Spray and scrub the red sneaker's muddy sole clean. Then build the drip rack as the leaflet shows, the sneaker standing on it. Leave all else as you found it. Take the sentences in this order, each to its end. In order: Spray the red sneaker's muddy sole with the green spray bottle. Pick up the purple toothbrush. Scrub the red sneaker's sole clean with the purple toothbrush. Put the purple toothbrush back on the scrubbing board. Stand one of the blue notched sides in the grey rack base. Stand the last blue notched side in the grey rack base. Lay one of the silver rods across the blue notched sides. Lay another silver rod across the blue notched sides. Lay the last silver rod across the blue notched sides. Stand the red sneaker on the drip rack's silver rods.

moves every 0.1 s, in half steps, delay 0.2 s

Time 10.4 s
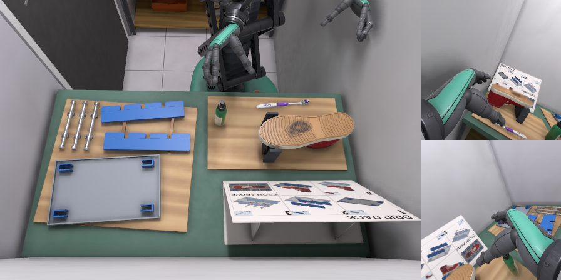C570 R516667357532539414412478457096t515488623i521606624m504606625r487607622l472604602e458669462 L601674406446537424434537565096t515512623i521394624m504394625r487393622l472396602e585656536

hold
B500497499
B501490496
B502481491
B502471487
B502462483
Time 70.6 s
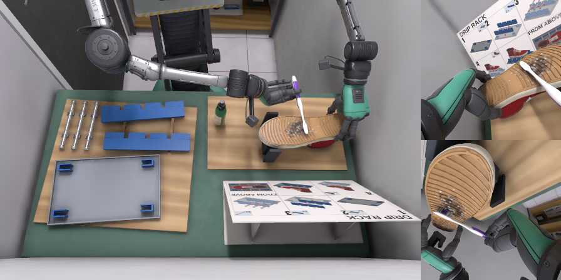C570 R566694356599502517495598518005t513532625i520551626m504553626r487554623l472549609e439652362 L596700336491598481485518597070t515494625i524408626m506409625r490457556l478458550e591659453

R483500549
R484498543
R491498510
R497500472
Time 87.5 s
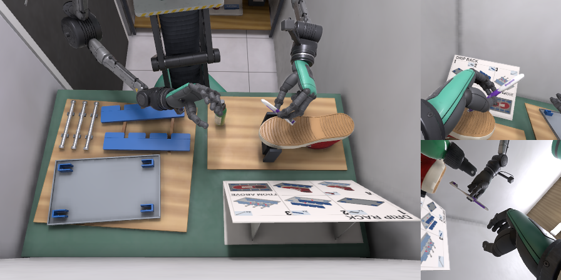C570 R498670325548480415568447551032t515523624i522570625m504571625r487571621l473573609e398688412 L549669335445562443455535582007t515464624i524441625m506441624r490458556l478458551e573677462

R432510484531510486500 L546514546523506467500
R433514486533510486500 L537534547525506469500
R437518487533510484500 L526552550525506469500
R441522490533508484500 L517570552525506469500
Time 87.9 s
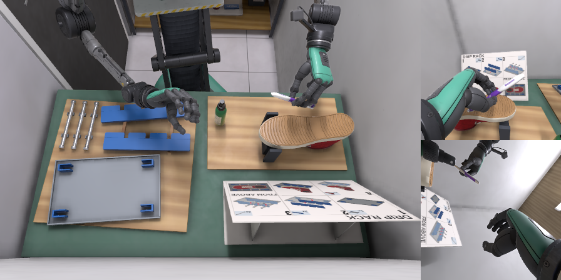C570 R483673322541496409565430531032t515523624i522570625m504571625r487571621l473573609e392687421 L559674346460581458466530589007t515464624i524441625m506441624r490458556l478458551e582666468

R440524492533508484500 L510584555527506470500
R439524494533510484500 L506592555527508470500
R442526493533510484500 L506592555527508470500
R444526493533510486500 L506592555527506470500
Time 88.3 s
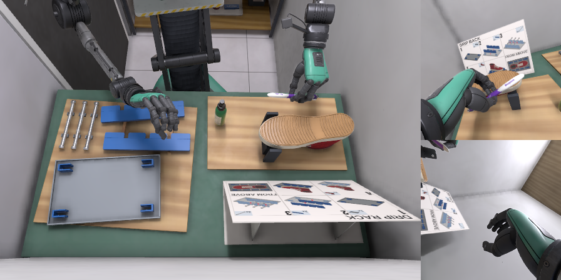C570 R469679320535517408556417506032t515523624i522570625m504571625r487571621l473573609e389686429 L563694359480595478477517596007t515464624i524441625m506441624r490458556l478458551e582662475

R444526493531508486500 L504592553527506470500e501490511
R450522493528508487500 L503590542523506475500t501482493i498511496r500499500e503496503
R458518493523506490500 L504584530518504480500e500504494
R472512495516504494500 L505572514512504487500
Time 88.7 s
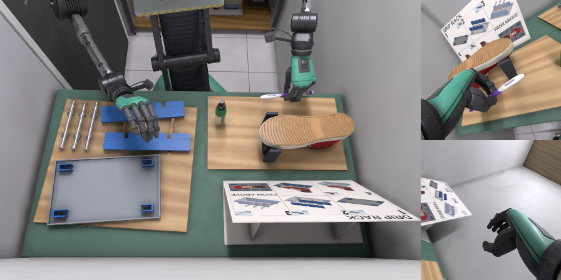C570 R458685318533534412547413484032t515523624i522570625m504571625r487571621l473573609e386684435 L564713369498600495483504598007t515464624i523441625m506441624r490457556l478458551e582660478

R484506498509504496500 L504560499508502494500
R492504500 L502546492
L500532492
R500500500 L499518496
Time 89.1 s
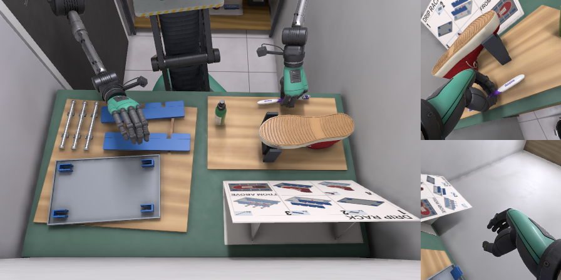C570 R454687318532538413544413478032t515523624i522570625m504571625r487571621l473573609e385683436 L566724370503600500484500599007t515464624i523442625m506441624r490457556l478458551e581663475

L500512500
hold
hold
hold
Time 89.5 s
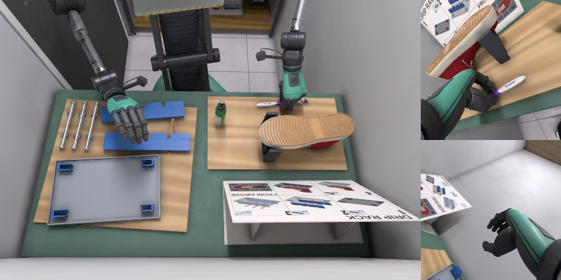C570 R454687318532538413544413478032t515523624i522570625m504571625r487571621l473573609e385683436 L565725369503600500484501599007t514464624i523443625m506442624r490457556l478458551e581665475

hold
hold
R503498497
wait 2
Lt503480493i499509497m500508497
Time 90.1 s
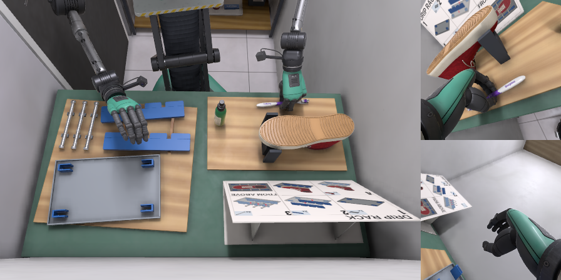C570 R454687318532538413544413478032t515523624i522570625m504571625r487571621l473573609e385683436 L565725369503600500484501599007t514464624i523442625m506442624r490457556l478458551e581665475

hold
Lt502485495i499507498m500506498
Lt500495498i499502499m500502499
Lt499501500i499500500m499500500
Lt500502500i500499500m500499500
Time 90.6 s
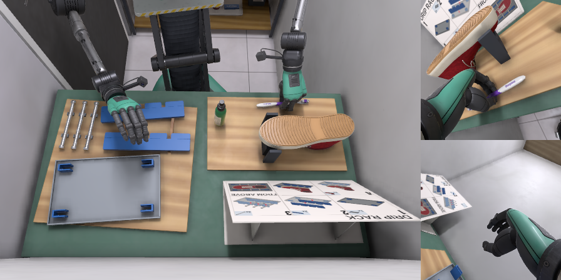C570 R454687318532538413544413478032t515523624i522570625m504571625r487571621l473573609e385683436 L565725369503600499484501599007t515464624i524442625m506441625r490457556l478458551e581665475

Lt500503500i500498500m500498499
Lt500503500i500496500m500498499
Lt500508501i500492501m500494500r500501501l500501501
Lt501511501i500489501m500491501r500500503
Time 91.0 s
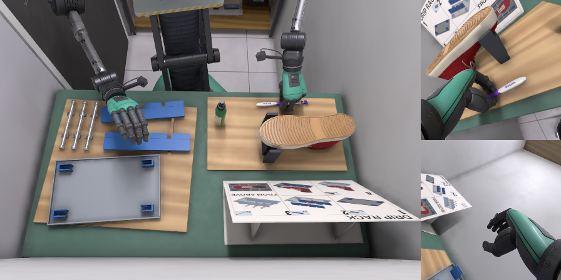C570 R454687318532538413544413478032t515523624i522570625m504571625r487571621l473573609e385683436 L565725369503600499484501599010t514465623i523442624m506439624r490457556l478458551e581665475

Lt501514502i500487502m500493501r500501504l501502505
Lt502515502i501486502m500497501r500502507l501501503
Lt501514502i501487502l501501506
Lt501512502i501488502m501499501r500501504l500501504
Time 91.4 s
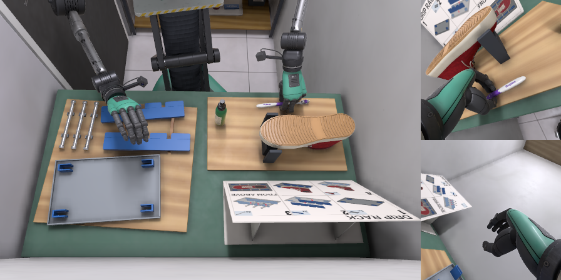C570 R454687318532538413544413478032t515523624i522570625m504571625r487571621l473573609e385683436 L565725369503600499484501599021t514470623i523436624m506432625r490458559l478460554e581665475

Lt501511502r500500502l500501504
Lt500506501i501493501m501500500r500500502
Lt500496500i501500500m500503499r500500501
L501506504t500490498i500504499m499505498r500500497l501499498
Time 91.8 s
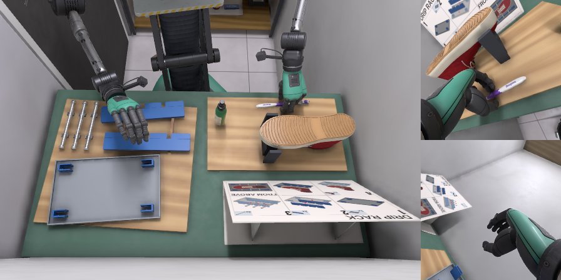C570 R454687318532538413544413478032t515523624i522570625m504571625r487571621l473573609e385683436 L565725369503600499484501599030t516476624i523430625m507431626r490460565l478461559e581665475

L501498504t500486497i500506499m499506498
L500482506500502500500i499507499l501499497
R500500500 L498462508t499507502i500500501m500496502r500500502l500500502
L489442501498508499500r500500502l500500502
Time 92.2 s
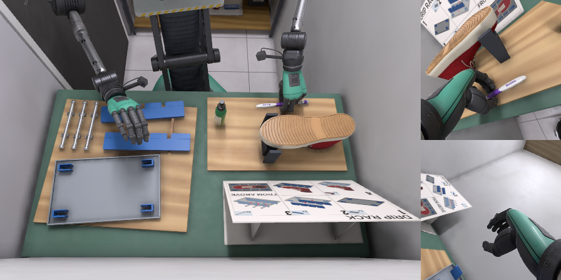C570 R455687318532538413544413478032t515523624i522570625m504571625r487571621l473573609e385683436 L566724369503600500485501599012t516464622i523435624m506437623r490460562l479460557e581664475

L480432490498514501500
L466428474495520503500m500498500r500500502l500501501
L455428459493524502500
L443428449493526502500
